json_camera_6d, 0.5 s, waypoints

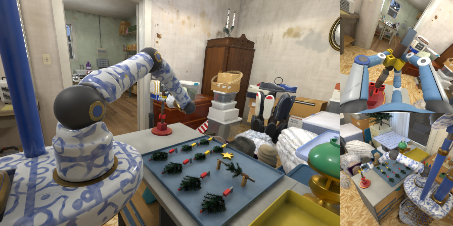R -36 -101 1061, -53 -28 80, 85 -8 53, 22, tips 0 -24 145, 13 10 145, -13 11 145. Base. Camera 456, 5 -95 -29
{"arm": {"position": [-0.036, -0.101, 1.061], "rotation": [0.082, -0.956, -0.280, 0.847, -0.082, 0.525], "gripper": 0.022, "thumb": [0.000, -0.024, 0.145], "index": [0.013, 0.010, 0.145], "middle": [-0.013, 0.011, 0.145]}, "base": [0.000, 0.000, 0.000]}

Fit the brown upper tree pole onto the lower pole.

{"arm": {"position": [-0.037, -0.088, 1.065], "rotation": [0.081, -0.957, -0.280, 0.847, -0.082, 0.526], "gripper": 0.007, "thumb": [0.000, -0.006, 0.138], "index": [-0.007, -0.004, 0.131], "middle": [0.005, -0.003, 0.132]}, "base": [0.000, 0.000, 0.000]}
